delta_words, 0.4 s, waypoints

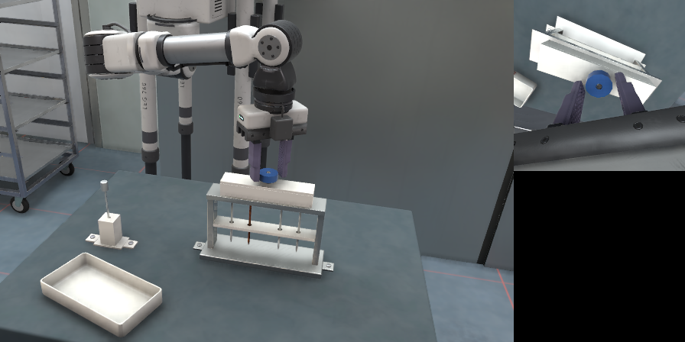R 40 374 745, 0 100 -1, 92 0 40, 43. Base. Camera 562, 2 45 89, 100 -5 0

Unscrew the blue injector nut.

R down 2 cw 56
